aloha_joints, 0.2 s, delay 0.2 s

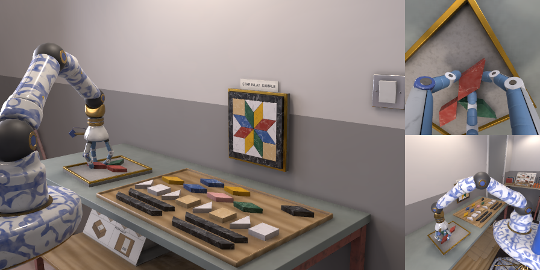R joints -44 50 -8 76 10 55 16, 489 359 28, -3 1 -100, 96 29 -2, 39, tips 0 -32 146, 23 12 146, -22 12 146. Torso joints 538. Base. Camera -325 -1110 491, 67 71 -22, 73 -69 -2
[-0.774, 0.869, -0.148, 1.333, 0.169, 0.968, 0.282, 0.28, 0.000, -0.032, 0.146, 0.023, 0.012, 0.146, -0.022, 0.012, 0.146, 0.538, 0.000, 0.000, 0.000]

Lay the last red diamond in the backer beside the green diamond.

[-0.774, 0.870, -0.147, 1.331, 0.169, 0.969, 0.282, 0.32, 0.000, -0.034, 0.146, 0.025, 0.014, 0.146, -0.025, 0.013, 0.146, 0.538, 0.000, 0.000, 0.000]
